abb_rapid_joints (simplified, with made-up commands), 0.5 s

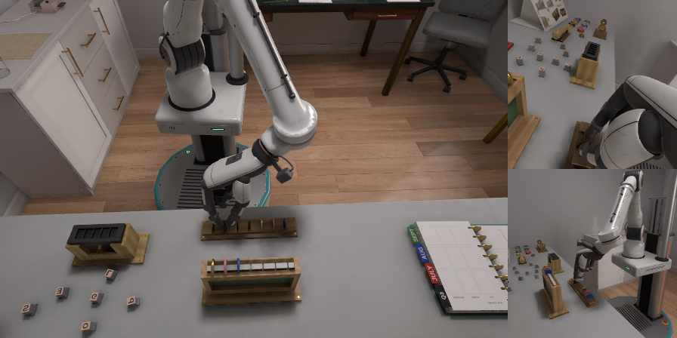R joints -39 25 107 -69 86 138, 560 175 52, 34 -8 -94, -6 -100 6, 0, tips 21 52 177, 23 81 178, 9 62 105, -14 57 94, -31 56 84. Torso joints 437. Camera 888 264 657, -63 -3 -78, -4 100 0
MoveAbsJ [-39.3,25.4,106.9,-68.8,85.7,137.6], v10, fine, tool0;
g_MoveTo 0.0;
Set_thumb [21.2,52.1,176.9];
Set_index [22.7,80.8,178.3];
Set_middle [9.1,61.7,104.9];
Set_ring [-13.7,57.0,93.7];
Set_little [-30.6,55.7,84.3];
Set_torso [436.9];

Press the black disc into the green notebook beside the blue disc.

MoveAbsJ [-39.2,26.2,107.2,-68.7,84.6,138.7], v20, fine, tool0;
Set_thumb [21.3,55.9,177.1];
Set_index [22.7,75.8,178.3];
Set_middle [9.1,61.7,104.3];
Set_ring [-13.7,57.1,93.7];
Set_little [-30.3,55.9,83.8];
